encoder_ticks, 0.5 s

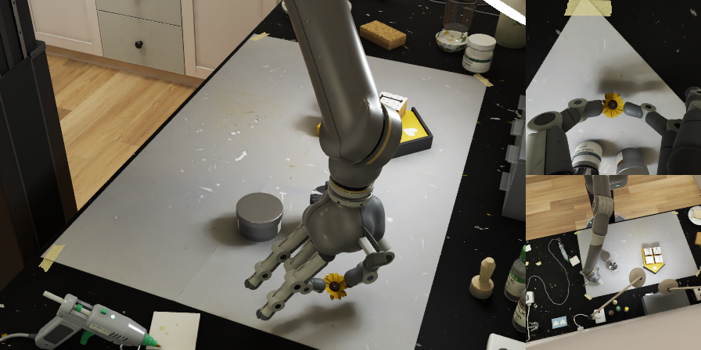R joints 7 79 -25 67 22 50 92, 662 -247 41, -3 -2 -100, -82 -57 4, 30, tips 0 -28 158, 30 119 162, 0 26 160, -30 119 162. Torso joints 920. Base. Camera 762 -943 782, -23 76 -61, 95 31 2
2130,2941,1763,2808,2296,2616,3092,30,0,-28,158,30,119,162,0,26,160,-30,119,162,920,0,0,2048

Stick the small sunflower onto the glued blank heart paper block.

2066,2867,1758,2903,2304,2602,3117,29,0,-27,158,30,122,159,0,25,159,-30,122,160,920,0,0,2048
